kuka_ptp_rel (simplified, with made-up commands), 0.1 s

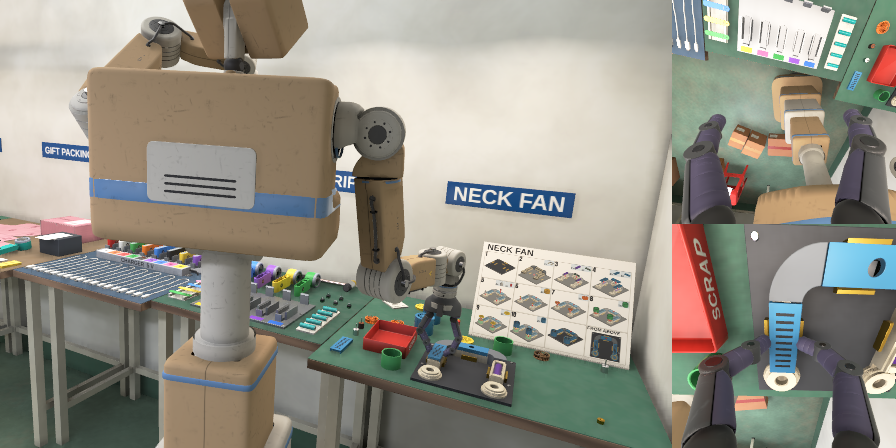R joints 5 3 31 89 6 -95 68, 297 -459 43, 0 0 -100, -26 -96 0, 26, tips 0 -22 145, 0 21 146. L joints 132 5 -112 85 -77 43 -104, 393 117 458, 0 0 -100, 0 -100 0, 126, tips 0 75 146, 0 -74 147. Torso joints 661. Base. Camera -834 -339 558, 97 14 -18, 16 -99 7

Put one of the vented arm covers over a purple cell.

R: PTP_REL {A1 0.03, A2 0.02, A3 0.13, A4 -0.14, A5 -0.03, A6 0.10, A7 -0.10}
R: GRIP(12.8)
R: SET_thumb({thumb_x 0.0, thumb_y -12.0, thumb_z 4.4})
R: SET_index({index_x 0.0, index_y 15.9, index_z 5.7})
L: PTP_REL {A1 0.00, A2 -0.04, A3 -0.02, A4 -0.06, A5 0.00, A6 0.02, A7 -0.02}
